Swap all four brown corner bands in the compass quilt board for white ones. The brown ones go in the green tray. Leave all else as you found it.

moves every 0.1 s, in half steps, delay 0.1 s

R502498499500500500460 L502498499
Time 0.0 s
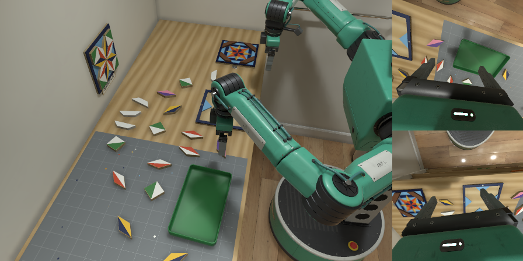C549 R569693513500600500489500401110e615650594 L517691408501600500488500401110e571648333

R501498504500506500460
R502500510500514500460
R500502523500530500470
R499506537500548500500
R497512553500564500500
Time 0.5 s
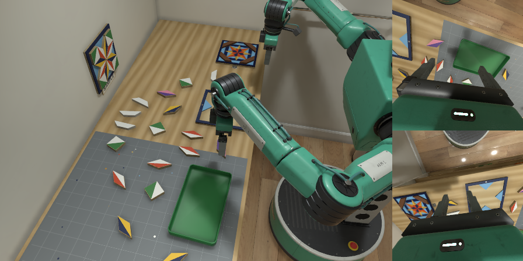C549 R569693517501600500473500404046e617651596 L517691408501600500488500401110e571648333

R495518566501576502500e547514527
R494526575500582500500e552520529
R493530578500584500500e551524528
R494538579500584500500e547526523
R493544578503582501500
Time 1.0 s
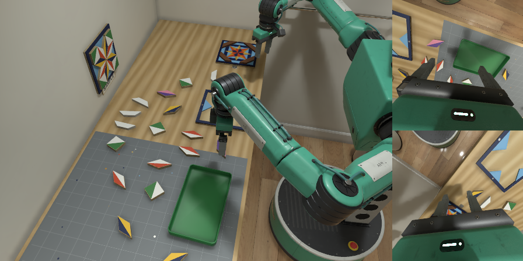C549 R567700536500600499416500446046e630656603 L517691408501600500488500401110e571648333

R493548578500582500500
R493550578500584500500
R494550579500584500500
R494546579503582501500
R495538577503582501500e533512509
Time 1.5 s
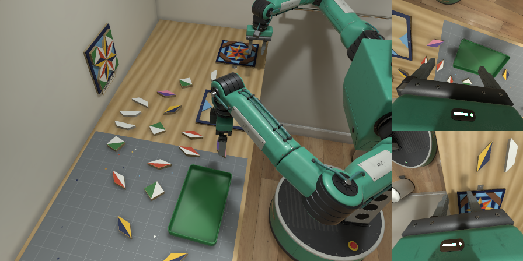C549 R565714557500600499402501520046e642664608 L517691408501600500488500401110e571648333

R494532575500584500500
R495524566500578500500
R495522555502568499500
R498514539503552501500
R499508524501536502500
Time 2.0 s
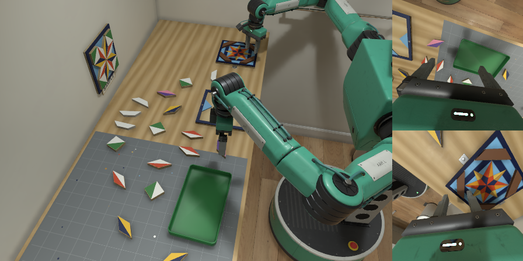C549 R563722575501600500438501578046e650668610 L517691408501600500488500401110e571648333

R500502511501518502500
R501498502500506500500
hold
hold
hold
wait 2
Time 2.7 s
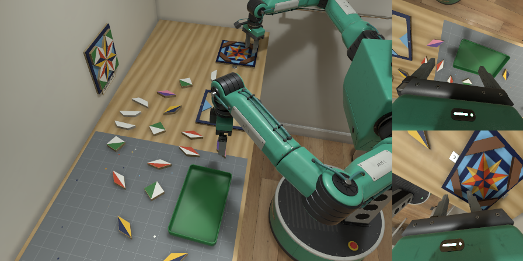C549 R563723578500600500448500585046e651668610 L517691408501600500488500401110e571648333

R503496497
hold
R503496497
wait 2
R501504497
R499514496
R495526493500498500500
R495536493
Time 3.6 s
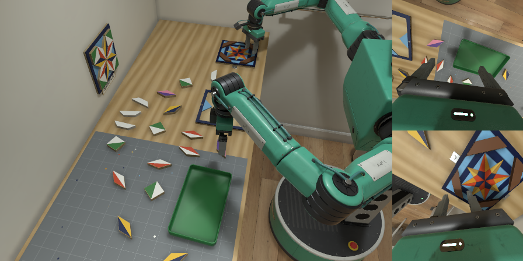C549 R563724577500600500447500585046e651669610 L517691408501600500488500401110e571648333

R498542494
R499542496501498502500
R501538497
R501530497
R501520497
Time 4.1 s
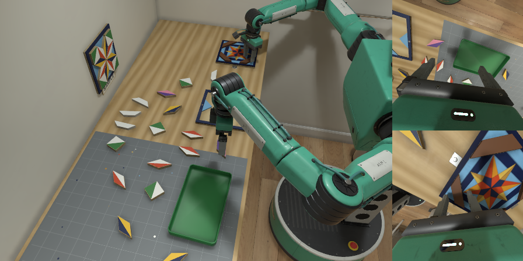C549 R562736576500600500446500584046e649671610 L517691408501600500488500401110e571648333

R502512499
hold
hold
R501498497500500500460
R501498497500500500460
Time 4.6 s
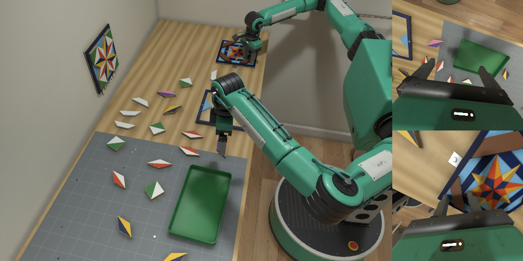C549 R562738576500600500446500584046e649671610 L517691408501600500488500401110e571648333

R501498497500500500461
R502496499
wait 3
R502488499
R501476497502502499500e493490498
R502460489502504499500e490484497
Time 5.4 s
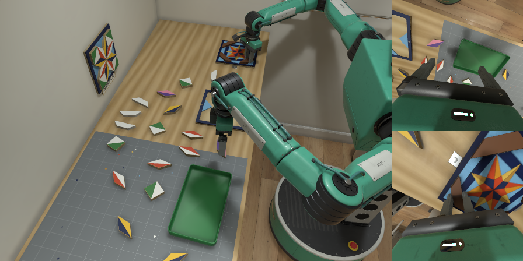C549 R562738576500600500446500584024e649671610 L517691408501600500488500401110e571648333

R501450476500508500500
R501456457500518500500
R498468434500528500500
R497484407500538500500
R498492387500544500500e433480481
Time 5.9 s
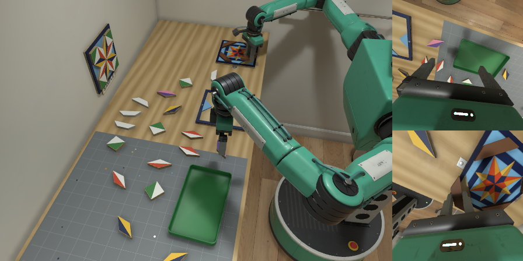C549 R561728567500600500458500591024e645668609 L517691408501600500488500401110e571648333

R497498375500546500500e422480476
R498498370500546500500e410478466
R497498368500546500500e406478461
R497496368498548501500e402476450
R498498370498548501500
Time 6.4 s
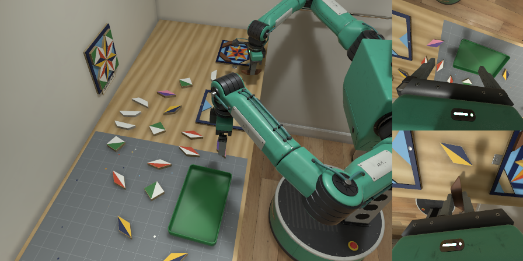C549 R560727535500600501498499600024e625662602 L517691408501600500488500401110e571648333

R498498370498546501500
R496498373498546501500
R497498379500546500500
R497498396500542500500e422486425
R500498416499536503500e441486435
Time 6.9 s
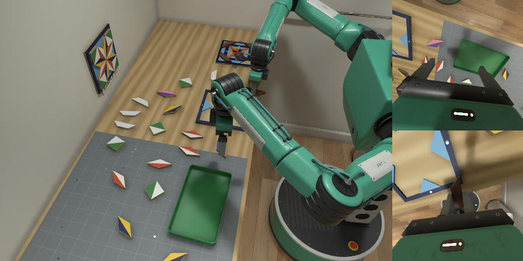C549 R559727501500600500540500592024e599658584 L517691408501600500488500401110e571648333

R502498444499526503500e461492455
R502498467500516500500e477498473
R501498487500508500500e489502487
Re497502497
R501498502498500501500
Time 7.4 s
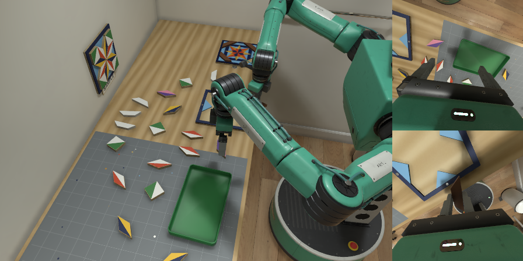C549 R559727487500600501558500581024e589655574 L517691408501600500488500401110e571648333

hold
hold
R502500499 B505504505
B513512513
B522522522
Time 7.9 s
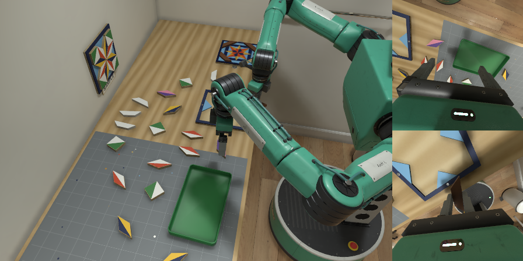C549 R558727487499600500558501582024e588656573 L517691407501600500488500401110e571648332

B530530530
B537536537
R503496497502500499500 B542541542
R504496500 B545545546
B546546547
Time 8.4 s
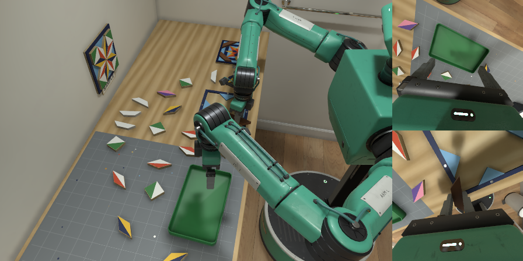C549 R536727458500600500548500588024e556656547 L504692374501600500500500400110e567648306

B545546547
B543543544
B539539540
B533532534
B526525527
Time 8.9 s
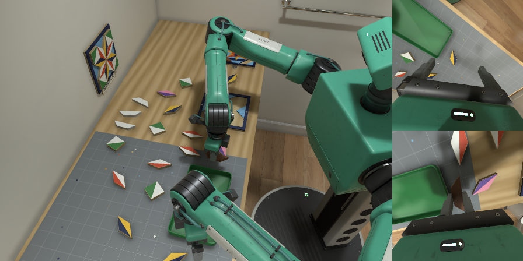C549 R511727412500600501533499595024e516655505 L494692324501600501517500401110e567648268

B517516518
B508508508
hold
R502498506
hold
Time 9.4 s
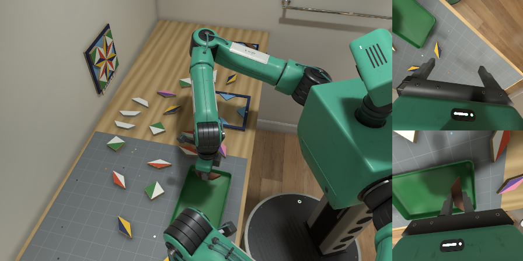C549 R505727397500600500527500596024e505655489 L493691308501600500522500402110e568648255

hold
hold
hold
hold
R504510499
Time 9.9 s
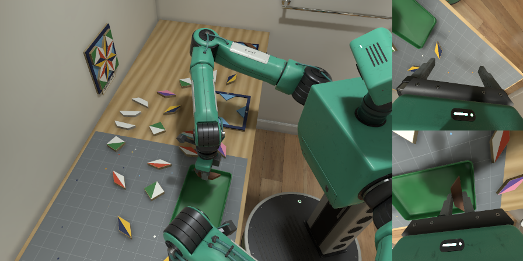C549 R505727397500600500527500596024e504656489 L493692308501600500522500402110e568648256

R504524494500498500500
R505536492
R504542494
R505540496
R504532499
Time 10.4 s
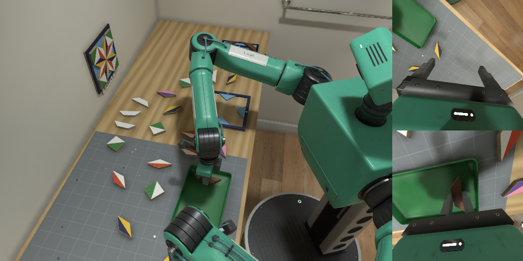C549 R505734395500600500526499596024e503659487 L493691308501600500522500402110e568648256

R503522501
R501512502
hold
hold
hold
R503502501500500500522
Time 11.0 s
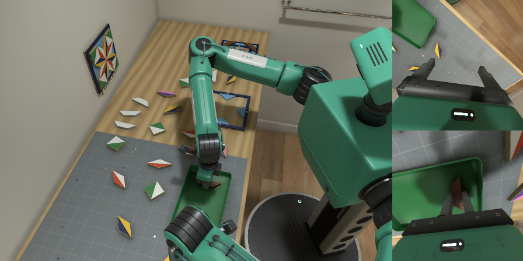C549 R506739395500600500526500597024e502662486 L493691308501600500522500402110e568648256

hold
hold
hold
L503498501
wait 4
R501500502
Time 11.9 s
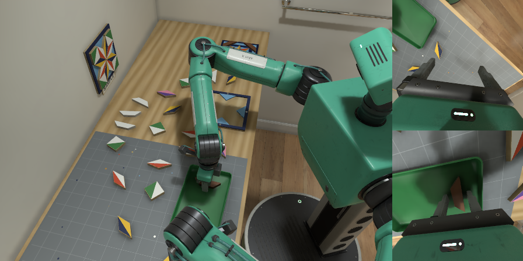C549 R506740395500600500526500597046e502662486 L493692308501600500522500402110e568648256

hold
R501500504
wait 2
R502488499
R501474502
R499456509498502501500
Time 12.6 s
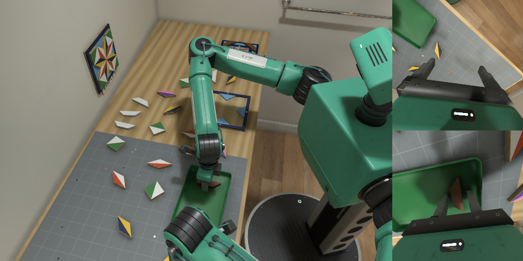C549 R506739395500600500526500597046e502662486 L493692308501600500522500402110e568648256

R498446522498506501500
R491452544500514500500e521474543
R484468570500522500500e531484565
R480484598500528500500e544500592
R477494618500532500500e557508605
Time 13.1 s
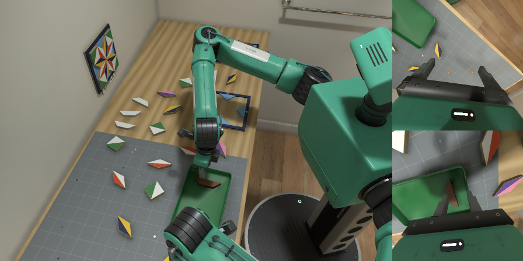C549 R503729404500600500536500593046e507657497 L493692308501600500522500402110e568648256

R477500631500534500500
R482500638500534500500
R487500640502536499500
R491498638502536499500
R494498637500534500500e602526587
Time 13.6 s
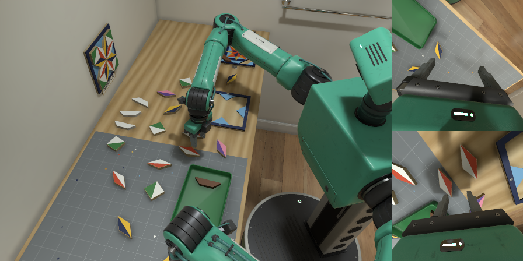C549 R498728439500600499563500578046e528662527 L493691308501600500522500402110e568648256

R499498637500534500500e607528579
R503500638502534499500e607532568
R508500638502534499500
R514498638503536501500
R519498638503536501500
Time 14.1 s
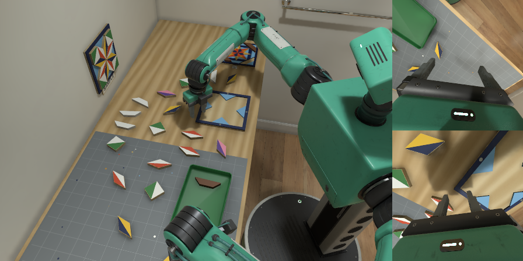C549 R497728476500600499584500554046e558671548 L493691308501600500522500402110e568648256

R524498636500534500500
R528498635500534500500
R532500633502534499500e592540512
R535502632502536499500
R540506628502536499500
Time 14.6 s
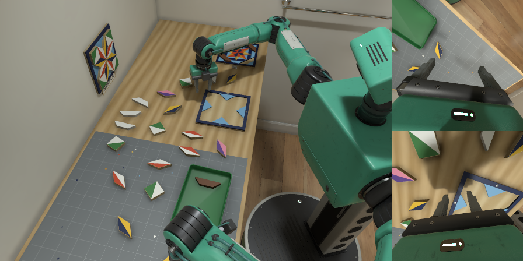C549 R504728513500600499597500524046e587682555 L493691308501600500522500402110e568648256

R545508622502534499500
R539506603502530499500e559520497
R533506581502526499500e539518496
R523504555503520501500
R515502533503512501500
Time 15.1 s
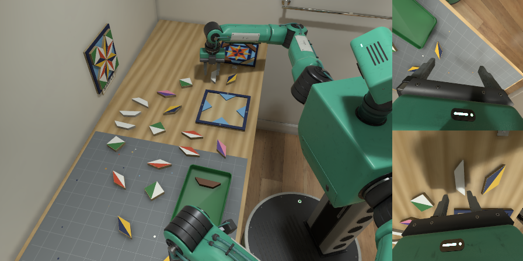C549 R513731542500600499600500495046e606689554 L493691308501600500522500402110e568648256

R509498514500506500500
hold
hold
R501498497
hold
hold
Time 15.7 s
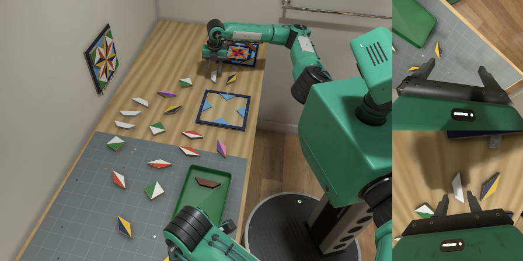C549 R515731547500600500599500489046e608689554 L492691308501600500522500402110e568648256

R501498497
R500496496
hold
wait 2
R503506501
R504516500500498500500
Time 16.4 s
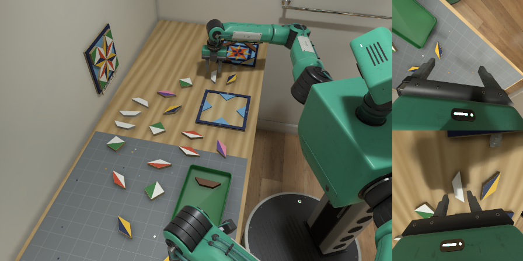C549 R515731546500600500599500489046e608689554 L492691308501600500522500402110e568648256

R505526502
R503530503
R503528501e502506499
R504524499
R502514499
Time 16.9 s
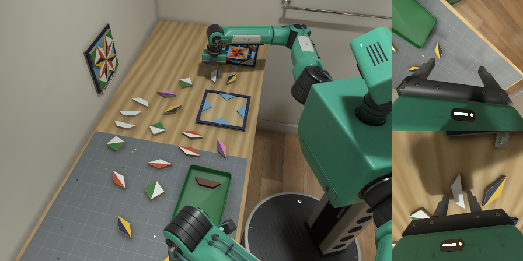C549 R516738547500600499599500490046e609689554 L493691308501600500522500402110e568648256

R502506499
hold
hold
hold
R502498499500500500460
R502498499500500500460
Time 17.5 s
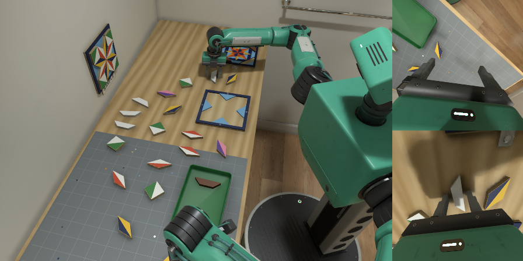C549 R516740547500600500599500490046e609690554 L492691308501600500522500402110e568648256

R502498499500500500460
R504496499501500502475
hold
hold
R501498497
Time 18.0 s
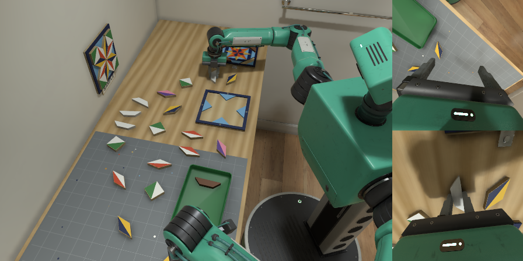C549 R516740547500600500599500490024e610690554 L492691308501600500522500402110e568648256

hold
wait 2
R502486499
R502472499500498500500
R507452502500492500500
R513440506500484500500e497504499
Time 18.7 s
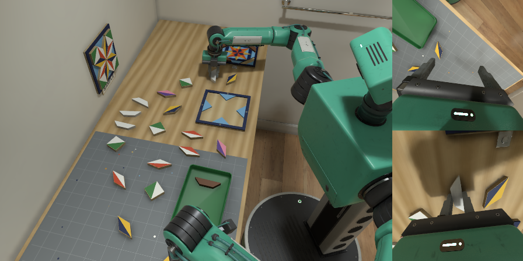C549 R516738547499600500600500490024e609689554 L492691308501600500522500402110e568648256

R524446512500468500500e510500498
R532464518500450500500e525484499
R546482525502434499500
R555492532500424500500e553482493
R561496537501420502500e556478489
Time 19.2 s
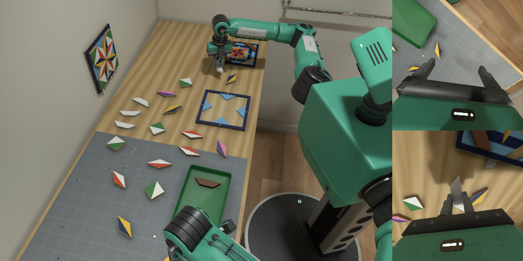C549 R522727551500600500596500526024e615688553 L492692308501600500522500402110e568648256

R564498538501418502500e557486487
R564498538500418500500e556496485
R561498537500418500500e547504484
R563498536500418500500e547504482
R564498538501418502500e552498480
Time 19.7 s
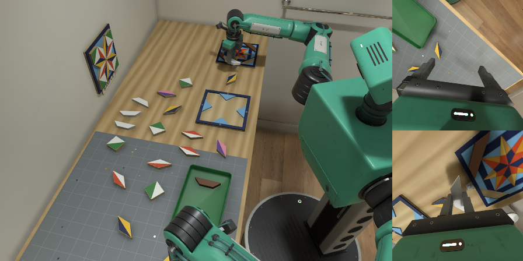C549 R538727562500600500553500585024e630685549 L493691308501600500522500402110e568648256

R564500538501418502500e546498480
R563500536500420500500e546496480
R558504535500420500500e538500481
R553510531500424500500e532498483
R539514524501438502500e527498486
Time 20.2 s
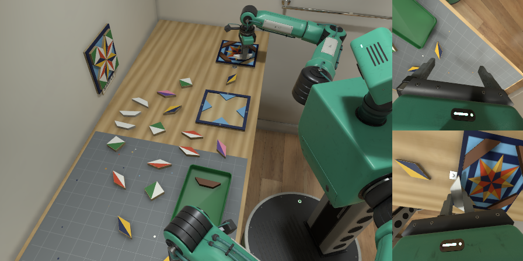C549 R555728572500600500481500598024e643685544 L493692308501600500522500402110e568648256

R530518516502454499500e521504488
R518516508502472499500e510504494
R510514503500486500500
R504508499
R502502499
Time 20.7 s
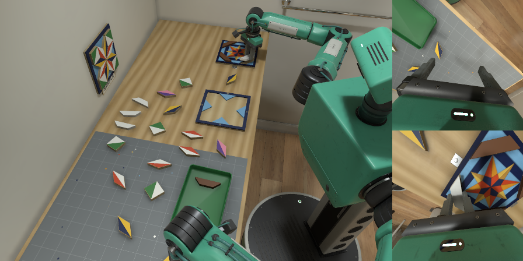C549 R561733576500600500446500584024e648686541 L493692308501600500522500402110e568649256

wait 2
R501498497
hold
R502500499
R503506501
R503512501
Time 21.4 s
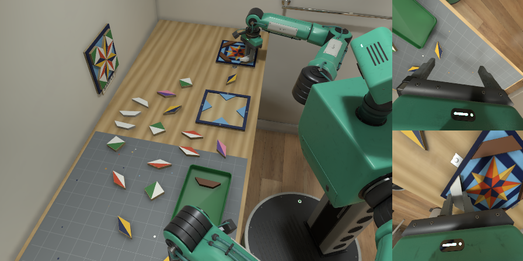C549 R561733576500600500446500584024e648686541 L492691308501600500522500402110e568648256

R503512501
R503510501
R502508499
R502508499
R502506499
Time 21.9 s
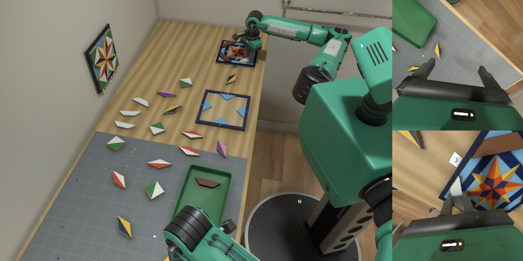C549 R561737577500600500446500584024e648686541 L493691308501600500522500402110e568648256

R502504499
hold
hold
R501502497500500500522
hold
hold
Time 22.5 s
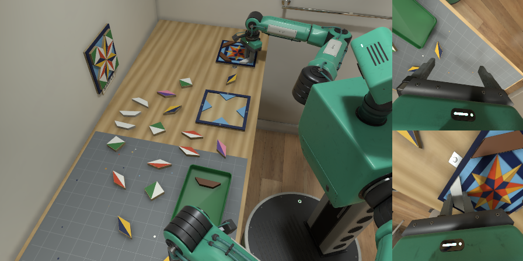C549 R561738577500600500446500584027e648686541 L493691308501600500522500402110e568648256

hold
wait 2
R502492499
R503482501e498502501
R498468507e490496506
R493460515e485490510
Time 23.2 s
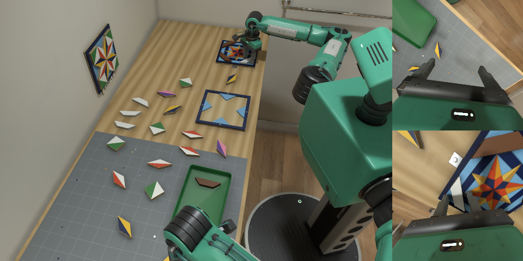C549 R561737577500600500446500584046e648686541 L492691308501600500522500402110e568648256

R480464531e470490518
R468474551e451488527
R455486573e432486535
R446496587e417490536
R440498596e408490533
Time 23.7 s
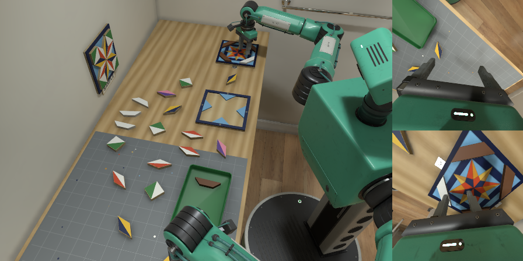C549 R554730588500600499446501584046e638684547 L493692308501600500522500402110e568649256

R442498595e401486531
R450498581e410488523
R458498565e421490517
R472496545e445494508
R487496527
